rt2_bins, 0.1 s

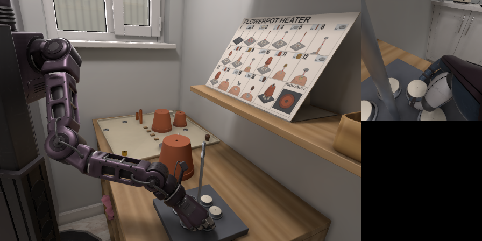R -158 -665 823, 39 -41 -82, -74 -68 -1, 24, tips 13 14 104, 13 62 106, 5 38 53, -9 36 47, -18 35 42. Base. Camera -652 -610 1319, 93 6 -37, 8 -100 5

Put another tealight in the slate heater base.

0 128 128 131 128 128 128 160 128 127 128 128 130 128 128 127 130 128 128 129 128 128 128 128 128 128
